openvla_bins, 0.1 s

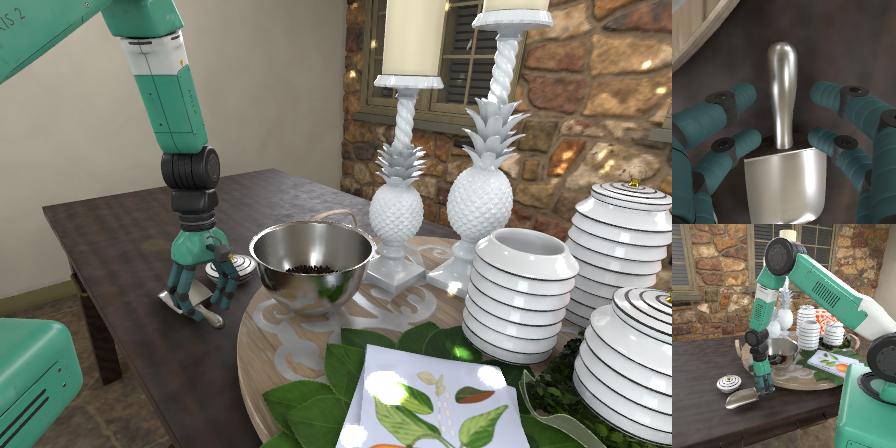R -238 149 688, 0 96 28, -69 20 -69, 36, tips 18 -26 146, 18 26 146, -18 26 146, -18 -26 146. Camera 449, 3 -93 -37

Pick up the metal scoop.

128 132 128 128 129 129 72 128 128 128 128 128 128 128 128 128 128 128 128
